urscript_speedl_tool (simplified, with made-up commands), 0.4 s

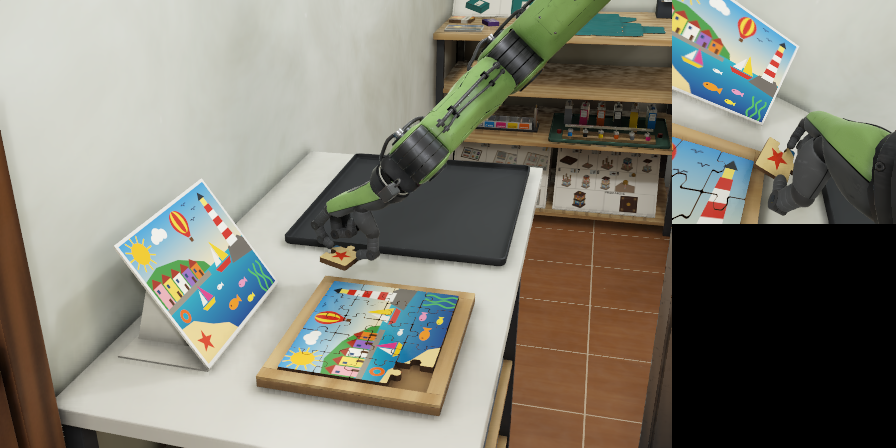R -3 571 1168, -9 100 1, -84 -9 54, 28, tips 17 18 107, 16 76 108, 7 45 63, -10 43 56. Base. Camera 623, -1 40 91, 100 3 0

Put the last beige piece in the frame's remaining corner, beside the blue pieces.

speedl(in_tool([0.017, -0.050, -0.005, 0.11, -0.11, 0.36]), a=5)
rq_move(222)
set_thumb([0.000, 0.000, 0.000])
set_index([0.000, 0.000, 0.000])
set_middle([0.000, 0.000, 0.000])
set_ring([0.000, 0.000, 0.000])
set_base([0.000, 0.000, 0.000])
